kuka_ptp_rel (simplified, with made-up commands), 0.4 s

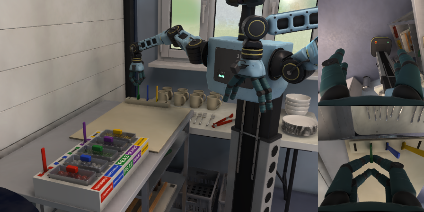R joints 65 122 -103 56 -59 71 -11, 21 -771 149, -1 0 -100, -48 88 0, 0, tips 18 -7 130, 19 9 131, -19 5 130, -19 -4 130. L joints -11 131 33 126 -48 79 -42, 346 220 338, 0 0 -100, 0 -100 0, 112, tips 19 66 131, 19 -66 131, -19 -66 131, -19 66 131. Torso joints 784. Base. Camera 1136 716 619, -62 -71 -32, -76 65 1

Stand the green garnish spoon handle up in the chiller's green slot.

R: PTP_REL {A1 -3.02, A2 1.51, A3 4.73, A4 0.12, A5 -0.04, A6 3.08, A7 -0.04}
L: PTP_REL {A1 -0.02, A2 0.06, A3 0.05, A4 -0.01, A5 0.04, A6 -0.01, A7 0.03}
